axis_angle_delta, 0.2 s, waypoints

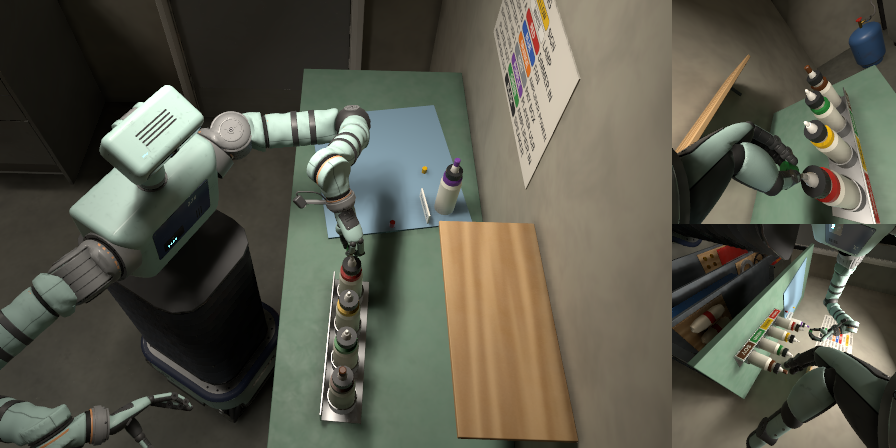R 406 -377 247, 84 9 -53, -10 99 0, 81, tips 13 -10 103, 18 89 104, 3 90 105. L 487 135 256, -1 1 -100, -92 39 1, 6, tips 13 -29 104, 20 -45 105, 5 -50 105. Base. Camera 791 -420 1306, -29 47 -83, 85 53 0

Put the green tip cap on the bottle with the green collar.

right position: 0.0 0.0 0.0; rotation: 0.52 -0.34 0.79 0.1; thumb: 0.0 0.0 0.0; index: 0.0 0.0 0.0; middle: 0.0 0.0 0.0
left position: 2.1 -4.9 0.9; rotation: -0.68 -0.38 0.63 1.2; gripper: 0.0; thumb: 0.0 -1.3 -0.5; index: -0.1 0.4 -0.2; middle: 0.0 0.9 -0.4
base: 0.0 0.0 0.0
